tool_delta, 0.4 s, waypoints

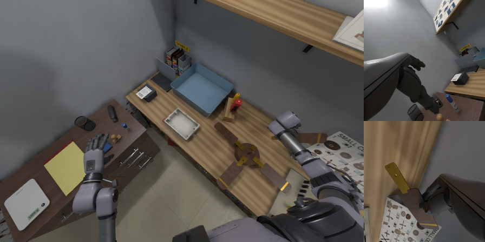R 698 717 233, 70 45 -55, 28 54 79, 0, tips 15 41 123, 21 52 126, 5 52 125, -12 42 56, -28 40 51. L -356 586 130, -10 70 70, 10 71 -70, 96, tips 15 12 123, 26 -105 124, 5 -106 125, -16 -106 122, -40 -102 103. Base. Head -18 66. Camera 915, 0 91 41, 100 0 0

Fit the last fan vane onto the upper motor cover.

R501498503500500500500t506535480i498476488m500482488r500500500l500500500 L500503499500500500500t500500500i500500500m500500500 B516496500 E501500
